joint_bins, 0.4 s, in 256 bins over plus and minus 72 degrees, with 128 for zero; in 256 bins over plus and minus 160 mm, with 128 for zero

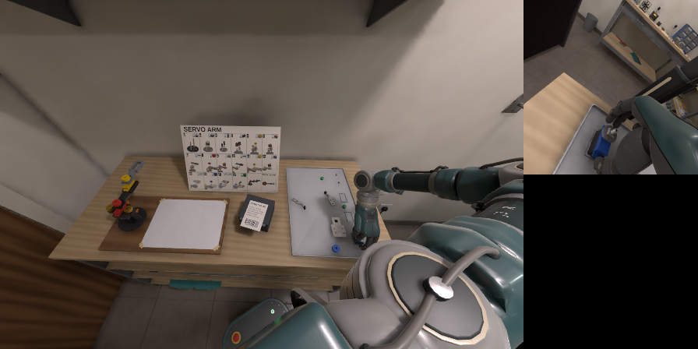R joints 82 97 -127 96 105 -81 -158, 152 -481 46, -4 2 -100, -86 52 4, 54, tips 15 12 125, 24 81 125, 6 82 126, -10 41 66, -22 39 59. Torso joints 773. Base. Head -29 50. Camera 118 -44 690, 56 -31 -77, -49 -87 0

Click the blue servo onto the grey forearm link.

128 127 127 127 129 129 127 59 128 137 128 128 121 128 128 120 128 128 128 128 128 128 128 128 128 128 128 128 128
